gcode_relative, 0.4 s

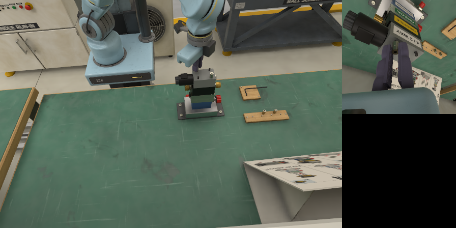R 405 378 221, 0 1 -100, -73 69 1, 9. Base. Camera 873 287 654, -56 -1 -83, 6 100 -5

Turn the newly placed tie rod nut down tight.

G91 G1 X3.2 Y0.7 Z-1.1 A-0.5 B0.5 C-50.3 S0.2
